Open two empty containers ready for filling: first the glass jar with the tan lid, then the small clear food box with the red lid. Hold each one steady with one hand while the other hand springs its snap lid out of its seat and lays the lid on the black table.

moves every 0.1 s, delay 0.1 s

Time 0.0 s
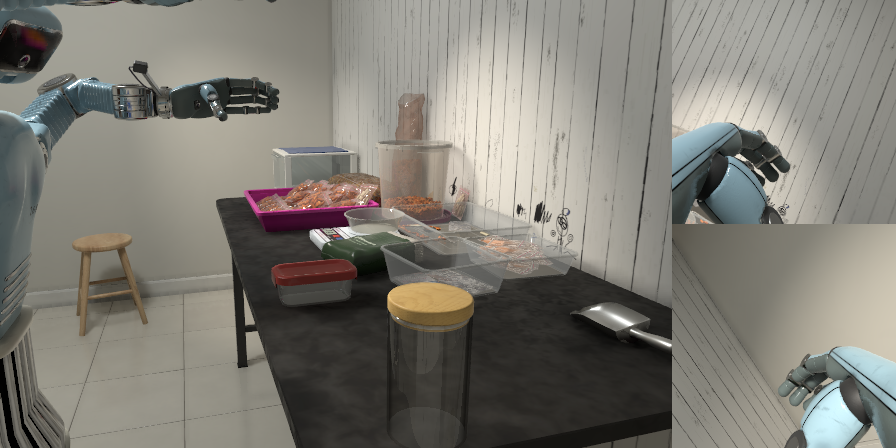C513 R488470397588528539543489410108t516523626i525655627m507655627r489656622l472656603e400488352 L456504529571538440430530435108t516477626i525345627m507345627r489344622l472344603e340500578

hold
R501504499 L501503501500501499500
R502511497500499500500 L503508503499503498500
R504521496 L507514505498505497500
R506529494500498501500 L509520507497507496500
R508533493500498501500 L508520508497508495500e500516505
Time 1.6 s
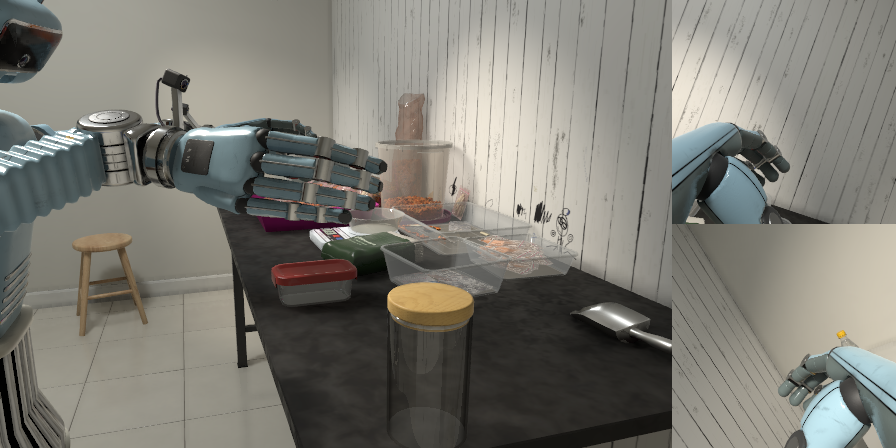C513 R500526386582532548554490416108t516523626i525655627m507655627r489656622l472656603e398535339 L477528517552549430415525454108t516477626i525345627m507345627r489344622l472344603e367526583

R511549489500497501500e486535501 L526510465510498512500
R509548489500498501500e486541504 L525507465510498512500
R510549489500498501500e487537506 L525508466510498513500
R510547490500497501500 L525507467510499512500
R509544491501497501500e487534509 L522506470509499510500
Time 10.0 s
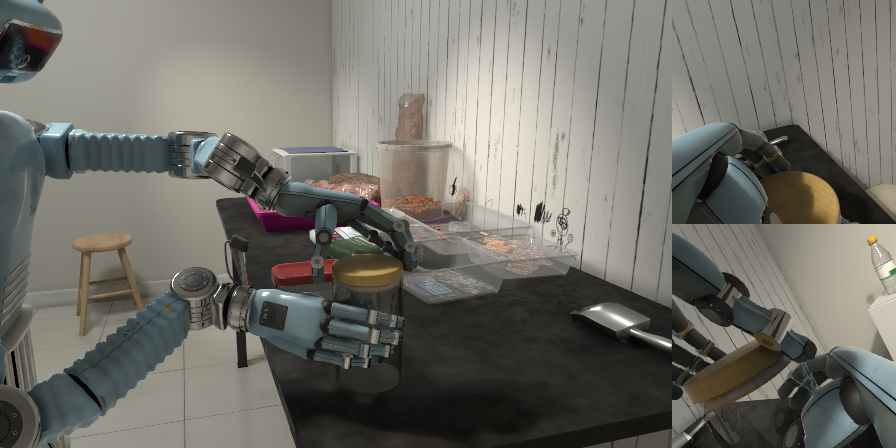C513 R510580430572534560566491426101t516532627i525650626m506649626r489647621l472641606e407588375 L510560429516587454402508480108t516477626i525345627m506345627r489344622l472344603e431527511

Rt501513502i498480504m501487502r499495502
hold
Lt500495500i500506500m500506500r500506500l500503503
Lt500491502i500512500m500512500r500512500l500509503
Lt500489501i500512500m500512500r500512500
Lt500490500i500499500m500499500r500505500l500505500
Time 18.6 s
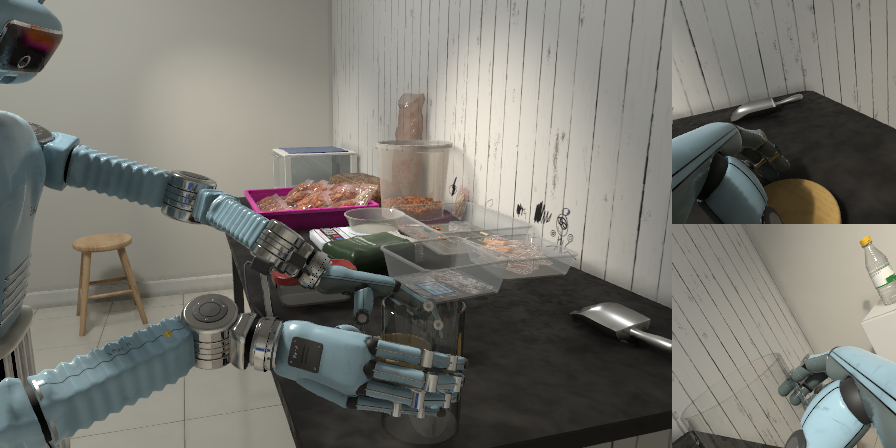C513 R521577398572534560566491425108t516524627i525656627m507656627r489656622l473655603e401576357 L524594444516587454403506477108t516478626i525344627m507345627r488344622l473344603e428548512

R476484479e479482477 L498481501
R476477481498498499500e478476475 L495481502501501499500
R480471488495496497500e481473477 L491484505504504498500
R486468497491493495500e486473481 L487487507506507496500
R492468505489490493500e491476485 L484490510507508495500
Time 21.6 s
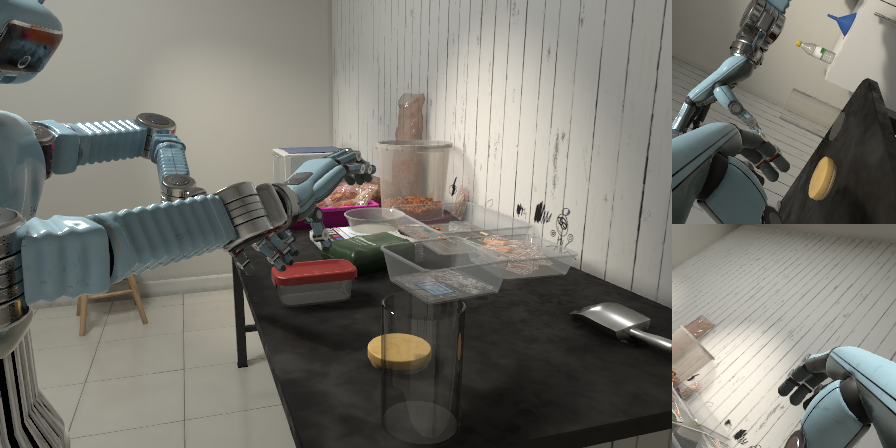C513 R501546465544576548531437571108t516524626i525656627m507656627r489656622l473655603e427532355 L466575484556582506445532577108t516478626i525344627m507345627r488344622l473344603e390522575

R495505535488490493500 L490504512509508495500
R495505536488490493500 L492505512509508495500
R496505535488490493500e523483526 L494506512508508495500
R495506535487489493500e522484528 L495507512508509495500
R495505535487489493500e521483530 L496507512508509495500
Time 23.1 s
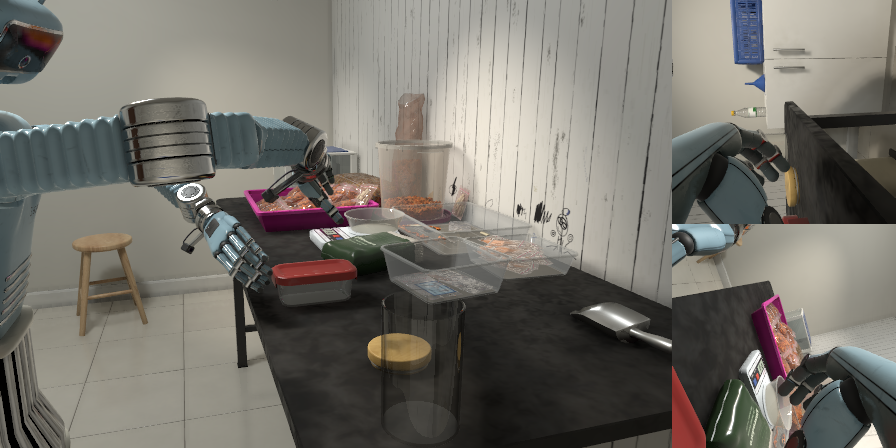C513 R496555513553582522473491596108t516524626i525656627m507656627r489656622l473655603e454513400 L461587505578562508486505599108t516478626i525344627m507345627r488344622l473344603e369530583

hold
hold
hold
hold
R498508500500500501500 L502505501
R497517500500500502500 L506511503
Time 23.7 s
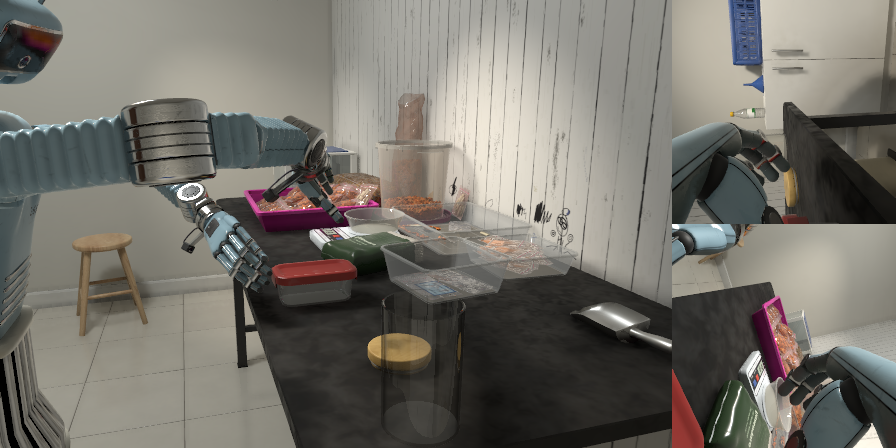C513 R496555513553581523472491596108t516524626i525656627m507656627r489656622l473655603e454514400 L461587505578562508486505599108t516478626i525344627m507345627r488344622l473344603e369531583

R495526500499500503500 L510517505500501500500
R493532499499500505500 L513519507
R492538499500500505500 L516516507
R493541498500500505500 L518511506e508520494
R494536499499500504500 L517505505500500500500e507515495
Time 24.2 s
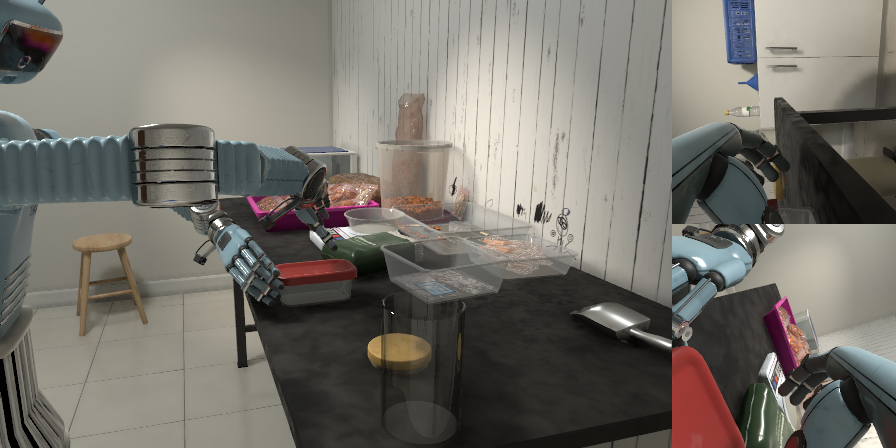C513 R493573513547586522473490596108t516524626i525656627m507656627r489656622l473655603e455524401 L469595509578562507487505599108t516478626i525344627m507345627r488344622l473344603e372543580

R497528500 L514502504e508508496
R498521499 L512501504e508504497
R499516499 L510501503
R500513500 L506499501
R500511500
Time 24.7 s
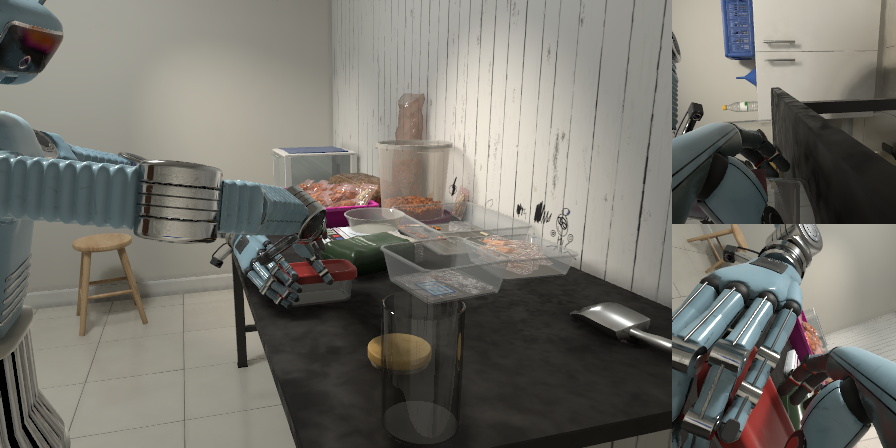C513 R491586513544587522473490596108t516524626i525656627m507656627r489656622l473655603e455532402 L476597511578562507487505599108t516478626i525344627m507345627r488344622l473344603e376546579

R500506500
R499501500
R499500500
hold
hold
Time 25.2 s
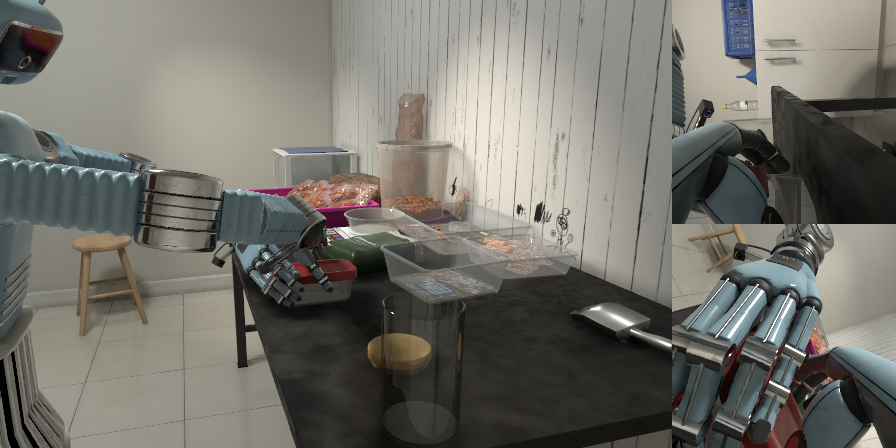C513 R491589513545587522473490596108t516524626i525656627m507656627r489656622l473655603e455533402 L476597511578562507487505599108t516478626i525344627m507345627r488344622l473344603e376546579

hold
Lt501493502i500506502m500510502l496498498
Li502510503l495498498
Lt501488503i502510503m500510502
Lt501488502i501510502m500510501l498497498
Lt501488502i499510502m500510501l499497498
Lt501488502i499510502m500510501
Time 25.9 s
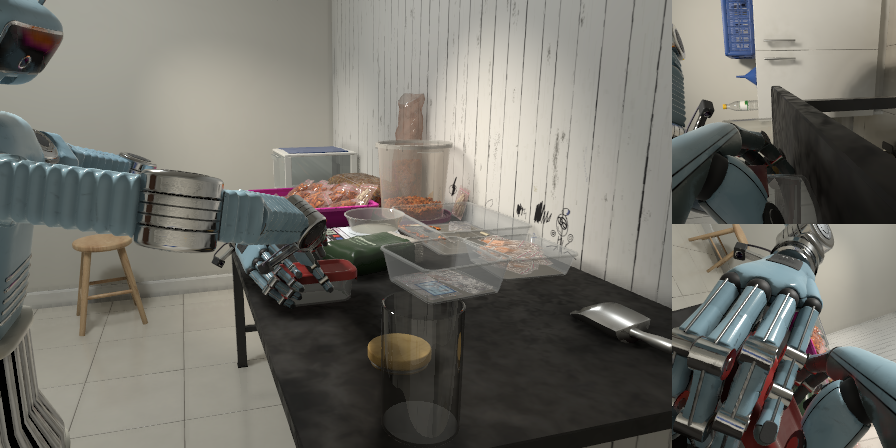C513 R491589513544587522473490596108t516524626i525656627m507656627r489656622l473655603e455533402 L476597511578562507487505599089t518464630i527358630m507359630r488344622l468344603e376546579

Lt501488501i499508501m500510500l499497497
Lt501488500i499506500m500509500l499497498
Lt501488500i500504500m500510500
Lt501488500i500505500l499497497
Lt501488500l498496495
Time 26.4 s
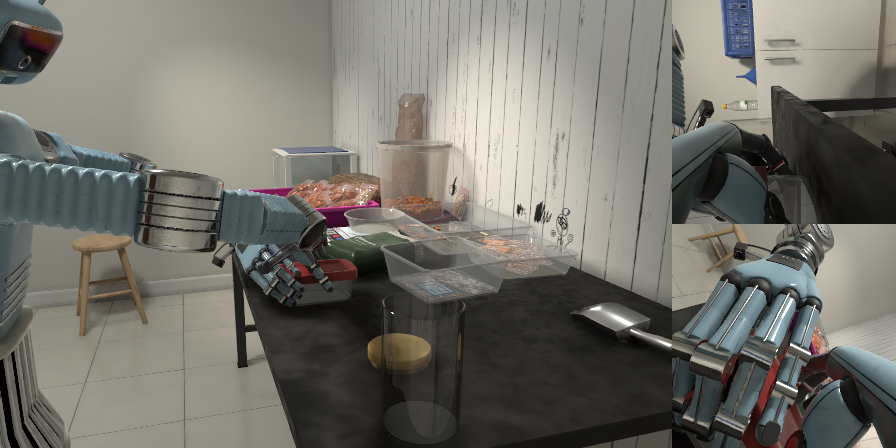C513 R491589513544587522473490596108t516524626i525656627m507656627r489656622l473655603e455533402 L476597511578562507487505599072t519454630i526367631m507365630r488344622l468341600e376546579

Lt501488500l498496495
Lm500510500l499496496
Ll498494493
hold
L500501499
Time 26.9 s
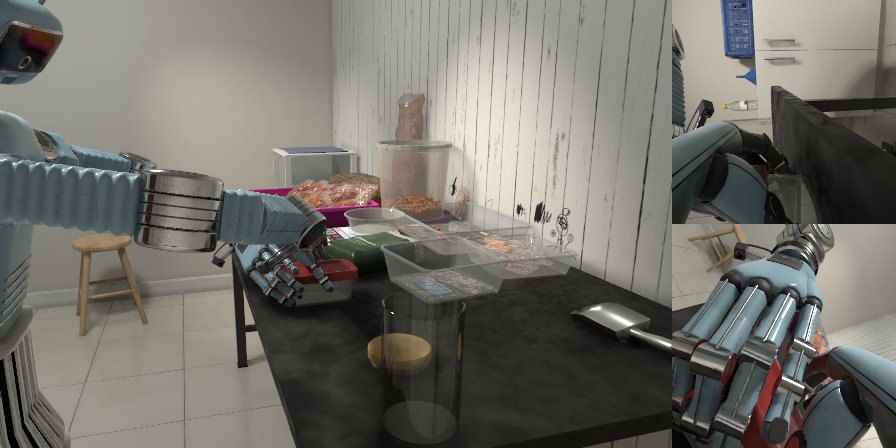C513 R491589513544587522473490596108t516524626i525656627m507656627r489656622l473655603e455533402 L476597511578562507487505599070t519452631i526367631m506364631r488344622l465334592e376545579

hold
hold
Rt500504500i500494500m500493500r500494500l500495503
Rt500508502i500487500m500487500r500488500l500491503
Rt500510501i500488500m500487500r500488500
Rt500510500i500495500m500499501r500495500l500495500
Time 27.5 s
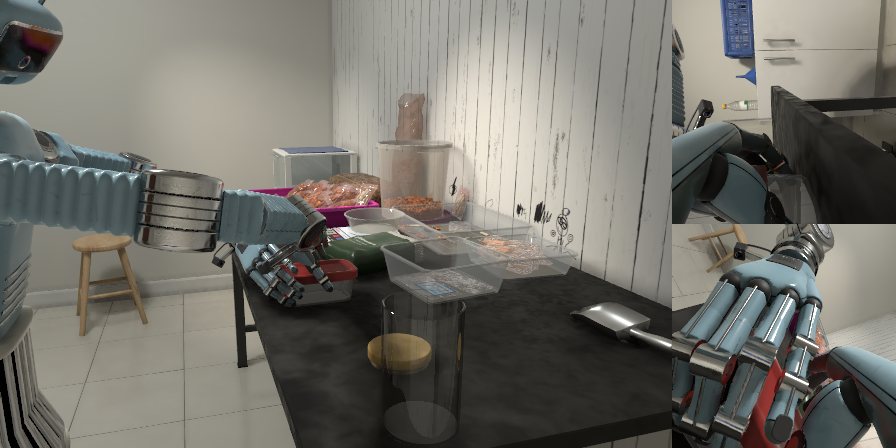C513 R491589513544587522473490596101t516529628i525646627m506647627r489647622l473648607e455533402 L476597510578562507487505599070t519451631i526367631m506363631r488344622l464332590e376546579

Rt500505499i500502500m500502501r500495500l500496499
Rt500503502i500497501m500497501r500495500l500495500
Rt500506501i499490502m500493500
Rt501517501i499483503m500489501r500497501
Rt501520501i499482503m500489501r500496501
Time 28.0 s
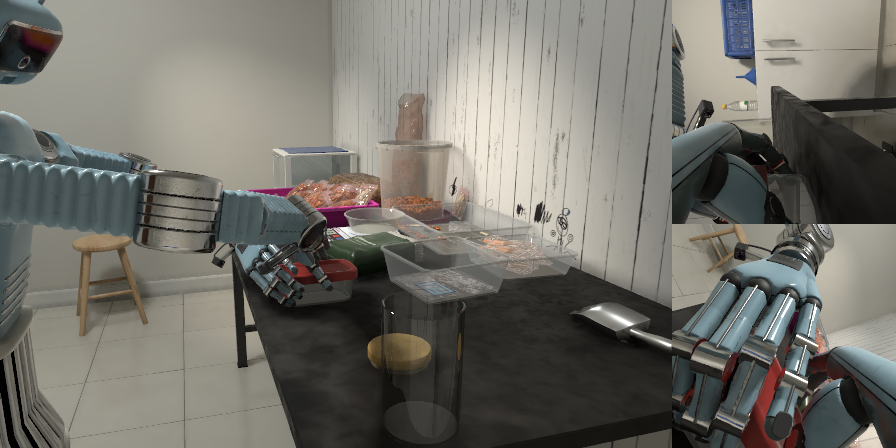C513 R491589512545587522473490596102t516529628i525647627m507648627r489642622l473641606e455533402 L476597510578562507487505599070t519451631i526366631m506363631r488344622l464332590e376546579

R500498501500501503500
R500496502499501505500t501519502m500487501r500497501 L500500499
R500495502498501506500
R500494502498501507500
R501493502498501507500
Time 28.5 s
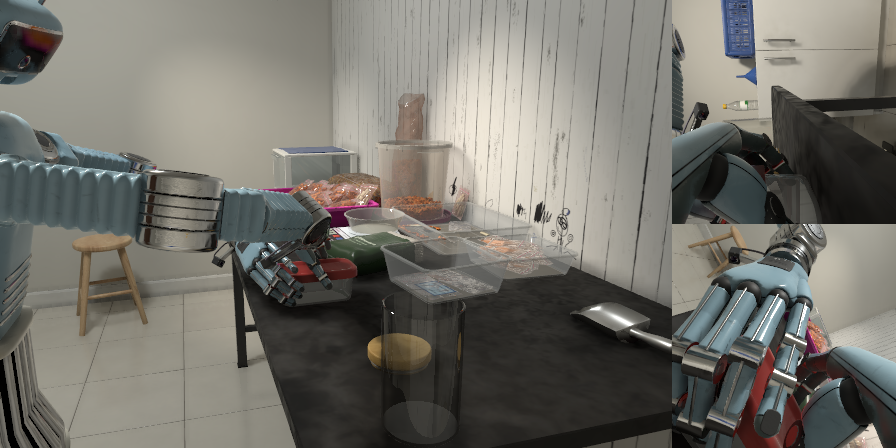C513 R492588512538590520474490596102t516531627i526649626m507651627r489644622l473641606e455533404 L476597511578562507487505599070t520452631i526367631m506364631r488344622l464332590e375546579

R501492502498501507500
R501491502499501506500
R501491502499500505500
R505491503 L500501499
R509490504500500499500
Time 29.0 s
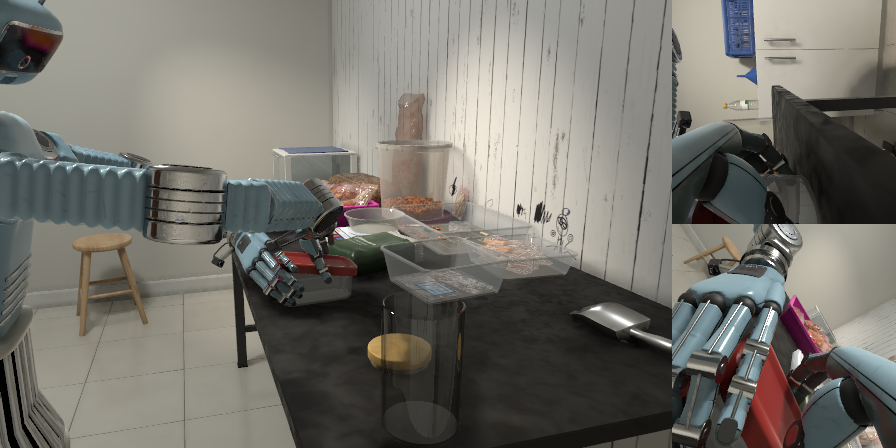C513 R492584513528594517475490596102t516532627i525650626m507651627r489644623l473641606e456531407 L476597511578562507486505599070t520452631i526367631m506364631r488344622l464332590e375546579

R512487504502501495500
R514485504503501492500
R514482503502500491500
R512479503502500491500
R509477502503500491500t501517501i499479503r500497500
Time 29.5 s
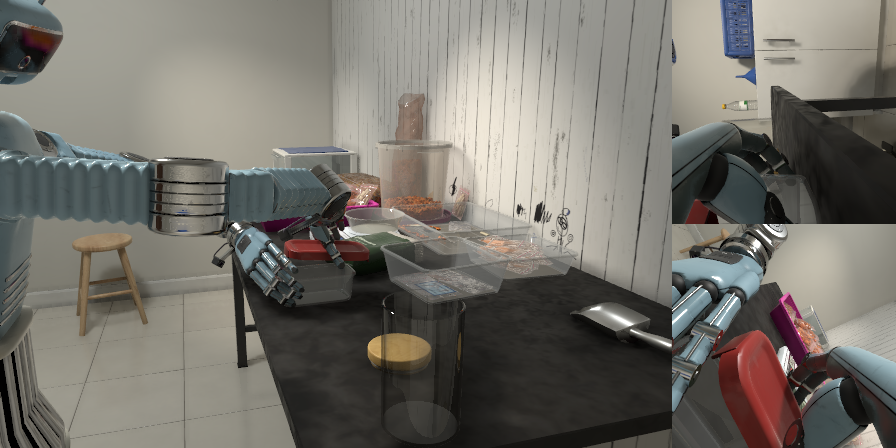C513 R500576515539590520474490596102t516532627i525650626m507651627r489644623l473641606e456528408 L476597511578562507487505599070t519451631i526367631m506363631r488344622l464332590e376545579

R505477501503500491500
R503482500502500493500
R501487500501500496500
R500494500501500498500
hold
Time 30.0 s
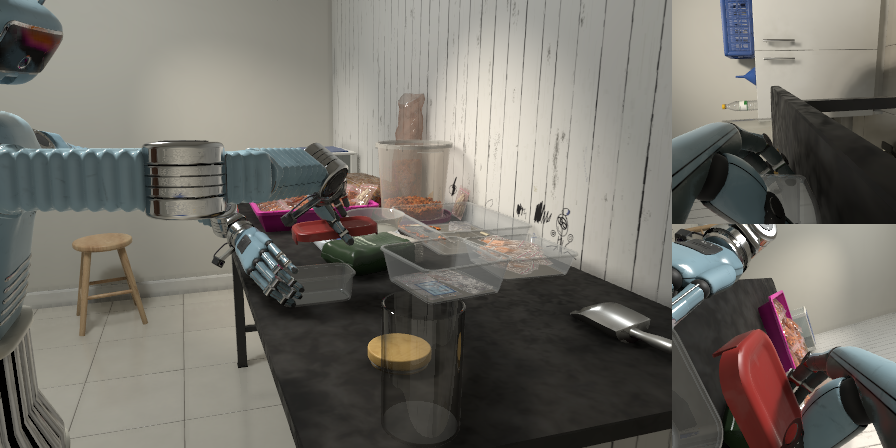C513 R503566516550584523473490596103t517532627i525651625m507652626r489645622l473641606e456524406 L476597511578562507487505599070t519451631i526367631m506364631r488344622l464332590e376545579

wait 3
Rt499517502i499478504m500484502
R500500500
hold
R500500500
hold
hold
R500500494499501500500 Lt501492500i499504500m500508500l500499499
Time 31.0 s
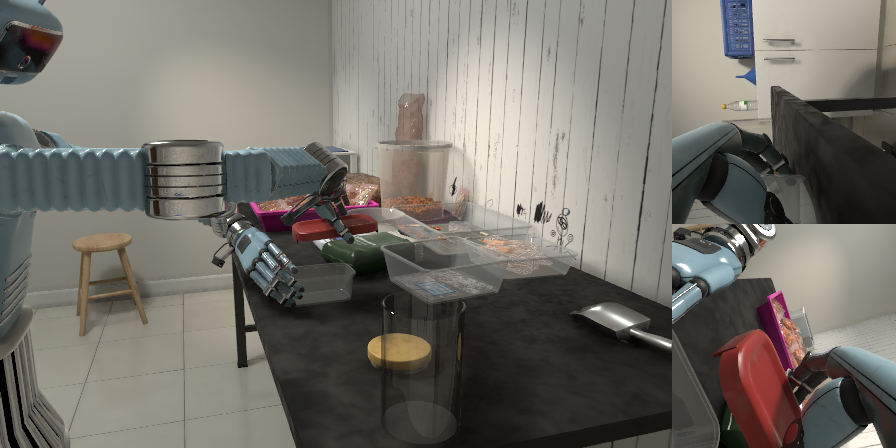C513 R503566516550583524473489596103t517532627i525651625m507652626r489645622l473641606e456524406 L476597511578562507487505599070t519451631i526367631m506363631r488344622l464332590e376545579

R500500487499502499500 Lt500497500i500501500m500503500
R500499480500503499500 Lt500501500i500499500m500499500
R500500475500504499500 Lt500504498i500497500m500497500l501501502
R500503469499505499500 Lt500505498i500495500m500495500l501500501
R500506464499506499500 L499500499t499518497i499484499m500485498l504505506
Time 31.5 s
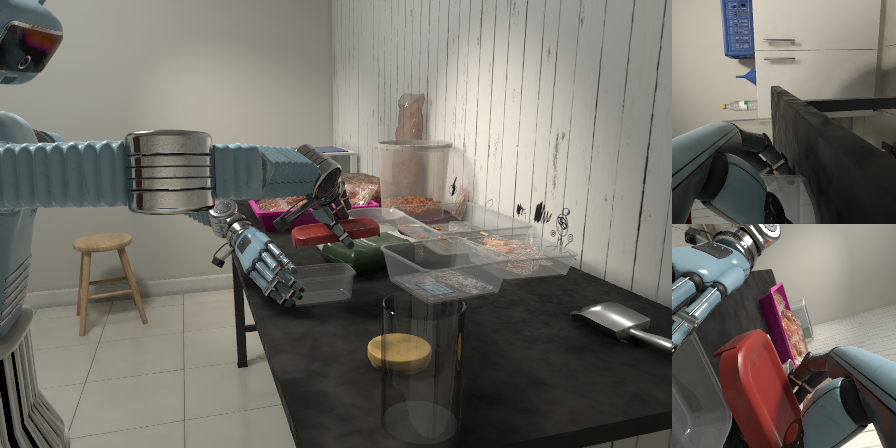C513 R503566506553583520478491597103t517532627i525651625m507652626r489645622l473641606e454521398 L476597511578562507487505599076t519455630i526365631m506361631r488344622l464331589e376546579

R500511462500506499500 L494498498t498520497i499483498m500485497l505507508
R500516461500505500500 L489498497t498514499i499487497l505507508
R501520462499505499500t498516502m500483502r501497500 L486498496t498510498l503505505
R501523465499506499500 L484497495i499497499l502504503
R500527470499506500500 L480492497t499503498i499498499l501503503
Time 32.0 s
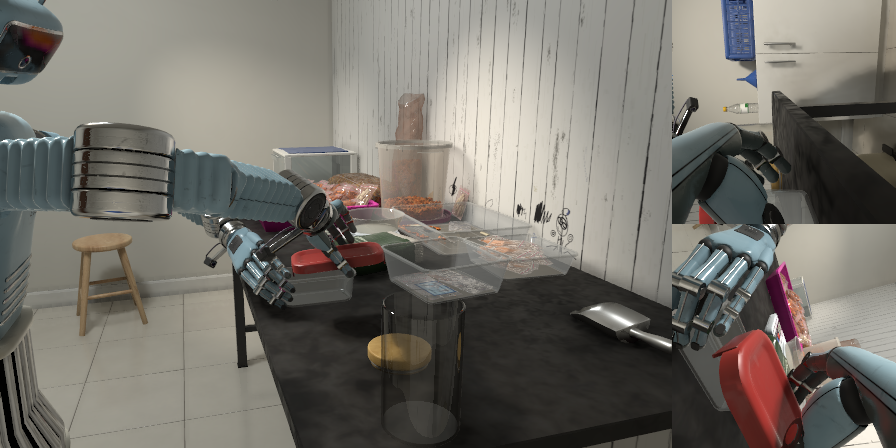C513 R503576482557581512491491599101t516533628i525651626m507652626r489645622l473641606e447520379 L470596509578562507487505599108t516476627i525346628m506345628r488344622l471342601e372543580

R500531476498505501500i499477504 L476485499500501502500
R500532485498504502500 L477473505499502506500m500500499l501501501
R500531492499504502500 L481462512498502509500t500502500
R500525497499503502500 L483457516499502510500
R500519498 L484456517499503509500
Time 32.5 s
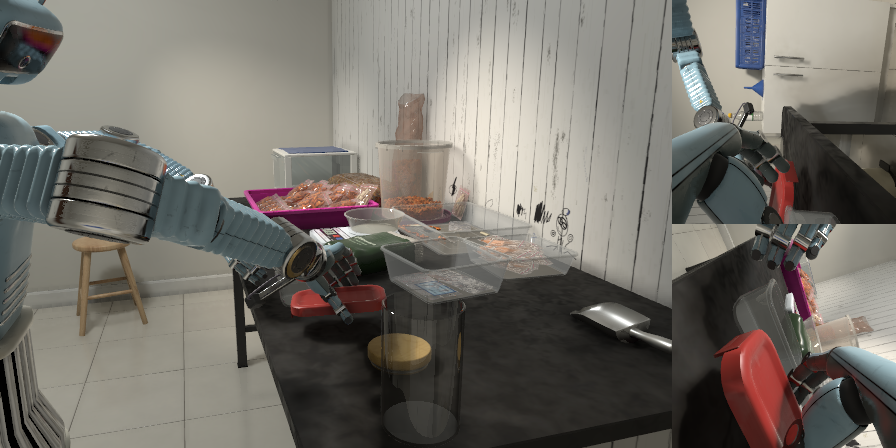C513 R503593474555583506499493600101t516534628i525651626m507652626r489645622l473641606e446523377 L458580513571570505488505599108t516477626i525345627m506345627r488344622l472344603e363525584

R500514498 L486461515499502508500
R500510499 L489468512499502508500
R500508500 L493476509499502506500
R500507501 L495484506499501504500
R500504500 L498491503
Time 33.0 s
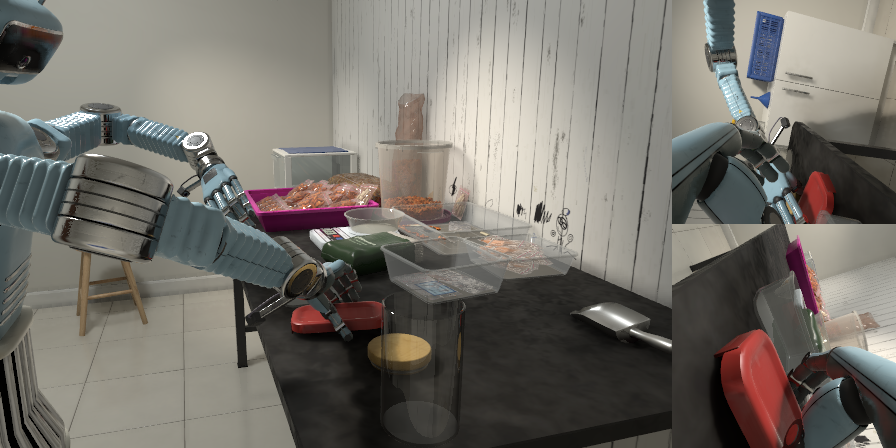C513 R503599474555584506499494600101t516534628i525651626m507652626r489645622l473641606e446528378 L452565519562579501491505599108t516477626i525345627m506345627r488344622l472344603e356515584

L499496501
hold
L500500500
Rt500511502i499483504m500487502r500497500
Rt500503502i500494502m500496501r500499500
Rt500499501i500501500m500501500r500501500l500501500
Rt500498499i500504500m500504500r500504500l500503500
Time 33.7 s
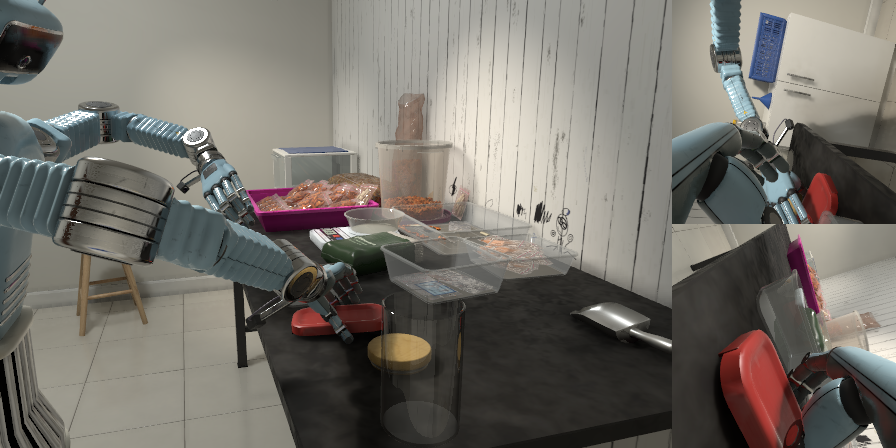C513 R503599474555584506499494600101t516533629i525650626m507651627r489644622l473641606e446528378 L452564519562579501491505599108t516477626i525345627m506345627r488344622l472344603e356514584

Rt500493498i500507499m500505500r500507500l500506500
Rt500489497i500506500r500508500l499516494
Rt501489497i500502501r500507500l500511497
Rt501495499i500499502m500500501l500507497
Rl500499501
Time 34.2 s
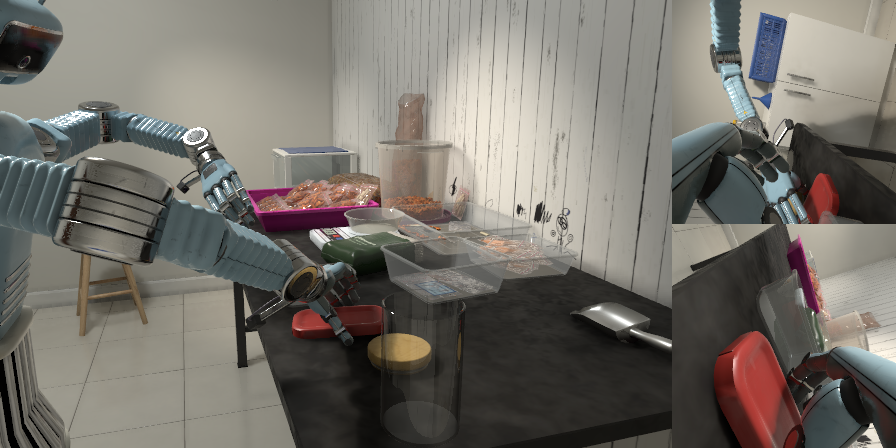C513 R504599474555584506499494600108t516522626i525657626m507656627r489655622l472657602e446529378 L452564519562579501491505599108t516477626i525345627m506345627r488344622l472344603e356514584

Rl500499501
Ri500499500m500499500
hold
hold
hold
R499499500
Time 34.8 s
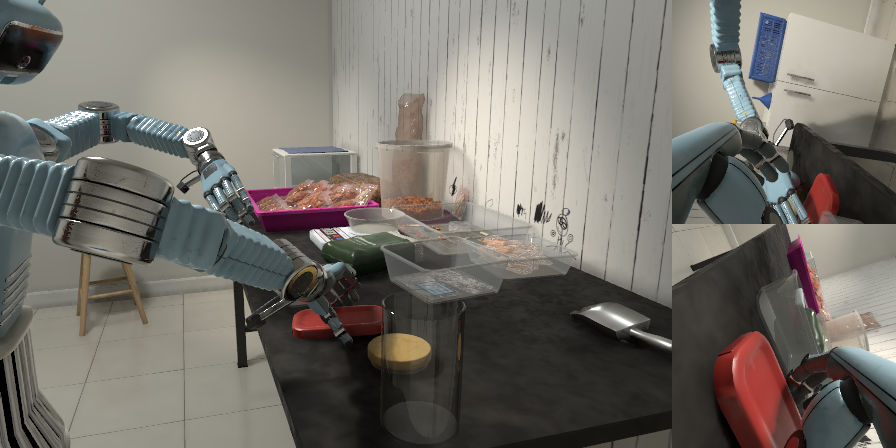C513 R503599474555584506499494600108t516523626i525655627m507655627r489655622l472656603e446528378 L452564519562579501491505599108t516477626i525345627m506345627r488344622l472344603e356514584

R499494500
R500487500
R500481500
R498477500
R494469498
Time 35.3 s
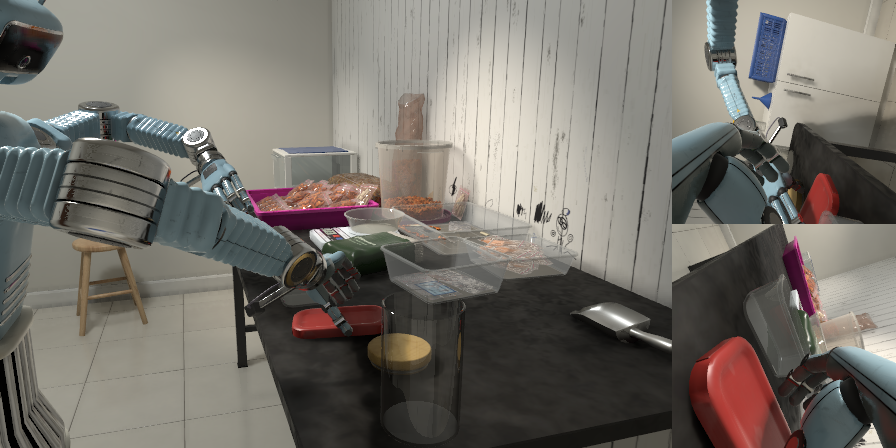C513 R503591474555583506499494600108t516523626i525655627m507655627r489655622l472656603e446521377 L452564519562579501491505599108t516477626i525345627m506345627r488344622l472344603e356514584

R489462495
R483458491e487460490
R479457490e481459487
R479461490e481468487
R482468492e482477487
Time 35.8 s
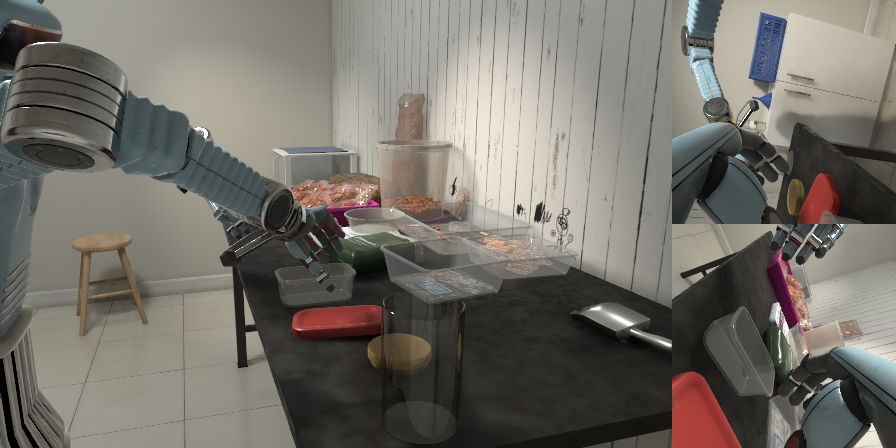C513 R494569470555583506499493600108t516523626i525655627m507655627r489655622l472656603e438501371 L452565519562579501491506599108t516477626i525345627m506345627r488344622l472344603e356514584

R486476494e486485490
R490484496e491491494
R495492499e495496496
hold
R500500500
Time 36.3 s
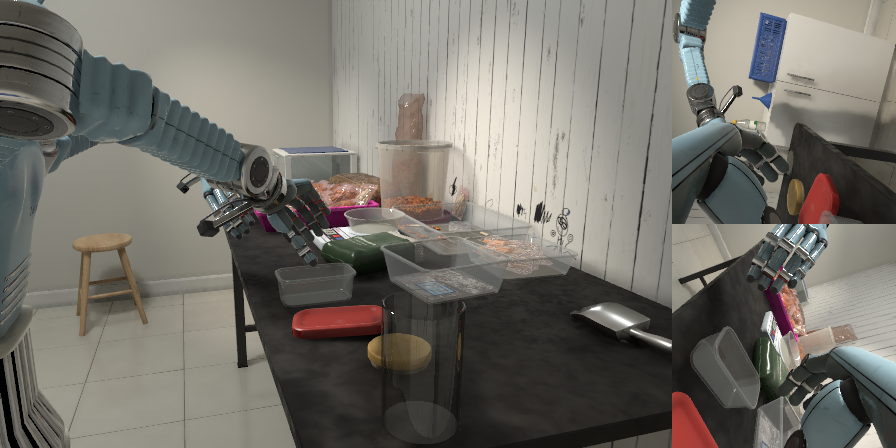C513 R490562468555584506499494600108t516523626i525655627m507655627r489655622l472656603e433496368 L452564519562579501491505599108t516477626i525345627m506345627r488344622l472344603e356514584

hold
hold
hold
hold
hold
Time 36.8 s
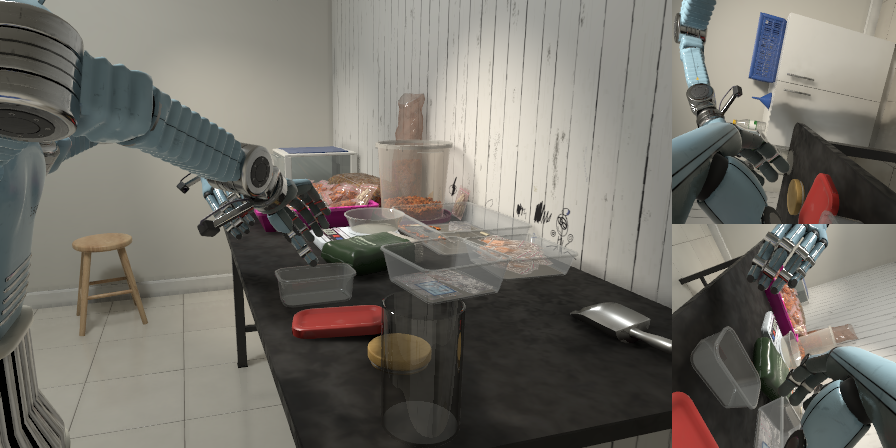C513 R490562468555584506499494600108t516523626i525655627m507655627r489655622l472656603e433496368 L452564519562579501491505599108t516477626i525345627m506345627r488344622l472344603e356514584

hold
hold
hold
hold
hold
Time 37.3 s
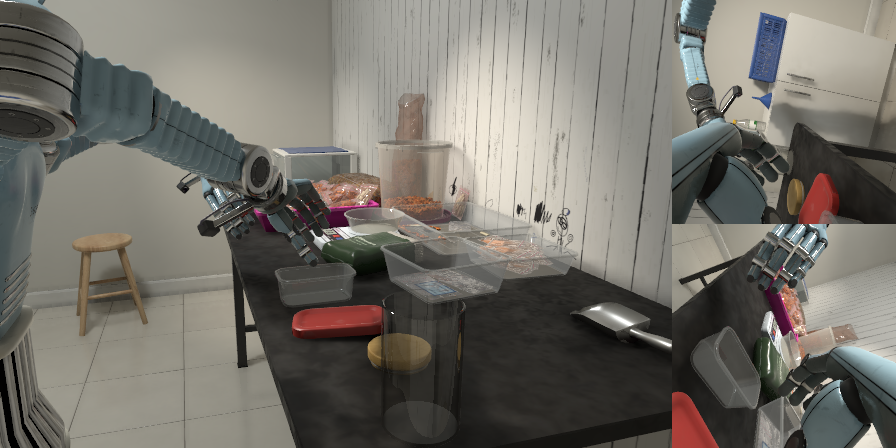C513 R490562468555584506499494600108t516523626i525655627m507655627r489655622l472656603e433496368 L452564519562579501491505599108t516477626i525345627m506345627r488344622l472344603e356514584

done
